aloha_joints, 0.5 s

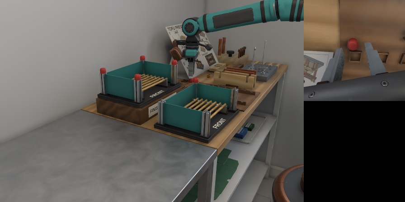R joints -16 10 93 0 77 -13, 725 195 58, -1 0 -100, -49 87 0, 37. Base. Camera -117 1295 439, 67 -65 -36, -70 -71 -1
[-0.286, 0.174, 1.631, 0.001, 1.345, -0.222, 0.33, 0.000, 0.000, 0.000]

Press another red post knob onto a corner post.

[-0.281, 0.176, 1.640, 0.002, 1.323, -0.206, 0.33, 0.000, 0.000, 0.000]
